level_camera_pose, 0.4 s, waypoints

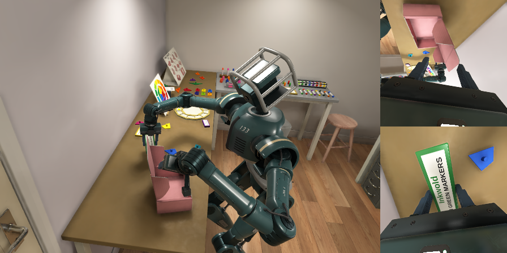R -185 809 1119, -5 100 -2, 97 5 22, 56. L -40 599 678, -36 70 62, -92 -35 -14, 70. Base. Camera 916, 2 52 85, 100 -5 0
R454702530495600498597505522056 L490650420464570562408465486070 B500500500

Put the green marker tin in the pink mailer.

R489700518499600500598501518054
